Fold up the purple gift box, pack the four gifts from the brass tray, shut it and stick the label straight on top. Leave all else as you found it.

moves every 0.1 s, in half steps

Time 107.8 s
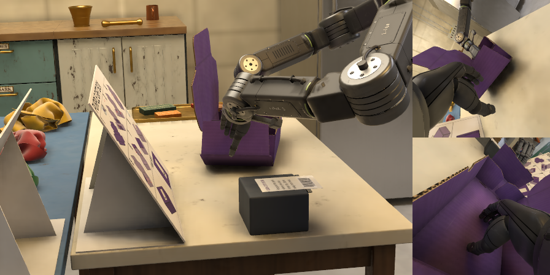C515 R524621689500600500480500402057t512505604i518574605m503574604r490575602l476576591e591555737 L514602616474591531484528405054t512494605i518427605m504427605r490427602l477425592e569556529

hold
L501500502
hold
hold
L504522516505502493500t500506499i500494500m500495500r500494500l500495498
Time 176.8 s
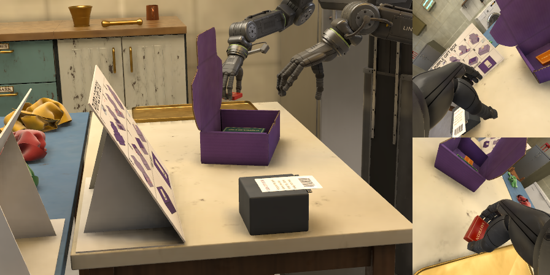C515 R516604762499600501453500412050t512507605i517569605m503570605r490570602l477565592e572547838 L550575617483599498598517511070t512502604i517419605m503419606r490419602l477419589e652549631

R566494380499456498500e452554448
R550482376498464501500e455566431
R533470374500476504500e461576412
R519460373499486507500e462582393
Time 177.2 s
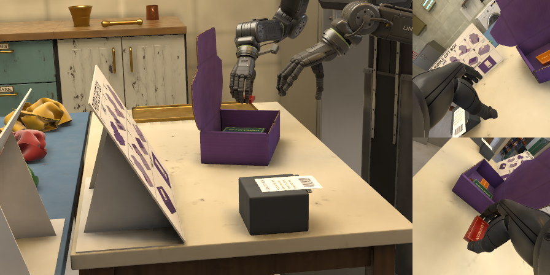C515 R527601738498600501476500403050t512507605i517569605m503570605r490570602l477565592e565558827 L550575617483599498598517511070t512502604i517419605m503419606r490419602l477419589e652548631

R510458373500490509500e462578380
R499468374e448562380
R490482374e434542383
R482492376e420524391
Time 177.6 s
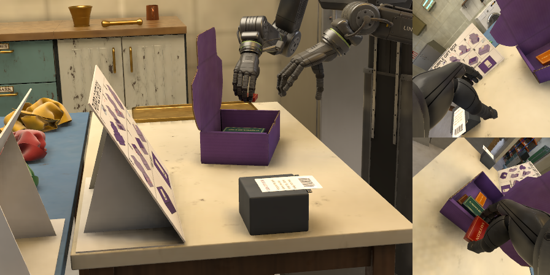C515 R527596717495600502480500402050t512507605i517569605m503570605r490570602l477565592e557570807 L550575617483599498598517511070t512502604i517419605m503419606r490419602l477419589e652549631

R481496377498500501500e431518390
R480498380
R481496379498500501500
R481496379
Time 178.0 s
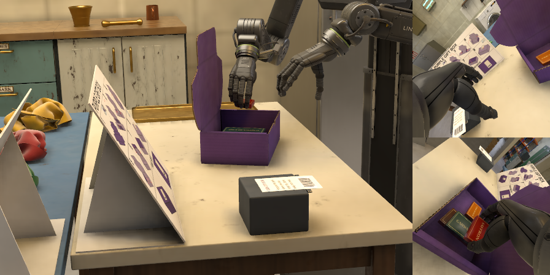C515 R523596695494600502480501402050t512507605i517569605m503570605r490570602l477565592e547573787 L549575617483599498598517511070t512502604i517419605m503419606r490419602l477419589e652549631

R483496378e466492384
R481498379499500503500e445474396
R481498386e431460407
R486498422e447466438
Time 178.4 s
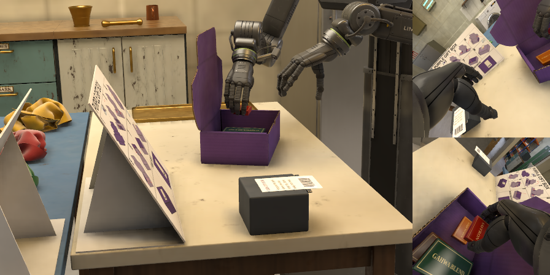C515 R521596677494600502480501402050t512507605i517569605m503570605r490570602l477565592e539569768 L550575617483599498598517511070t512502604i517419605m503419606r490419602l477419589e652549631

R493498461e471480470
hold
Rm501493499r499497500
hold
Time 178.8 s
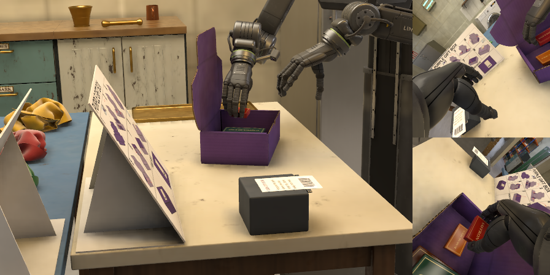C515 R519595669493600502480500402050t512507605i517569605m503570605r490570602l477565592e535567764 L550575617483599498598517511070t512502604i517419605m503419606r490419602l477419589e652549631

R499500503498500501500
hold
hold
R496526505498502492500e487494509
